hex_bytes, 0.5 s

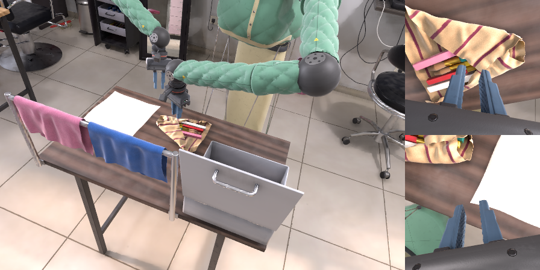R -122 779 1112, 2 92 -39, -97 -7 -21, 20. L -31 797 948, 2 100 3, -66 -1 75, 20. Camera 1653, 7 69 72, 100 -10 0

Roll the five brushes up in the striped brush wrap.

7D68617FB8477F0791D0C7C187683282485A862D0F
